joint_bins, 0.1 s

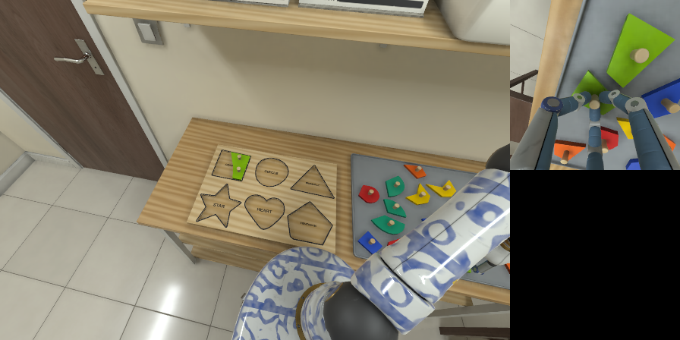R joints 38 53 -30 93 35 45 -78, 319 -434 788, 0 1 -100, 99 -11 0, 14, tips 0 -15 146, 13 8 147, -12 7 146. Torso joints 513. Base. Camera 11 165 1526, 56 11 -82, 20 -98 0

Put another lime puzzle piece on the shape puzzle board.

128 128 128 128 128 128 128 13 128 126 128 128 128 128 129 127 128 128 128 128 128
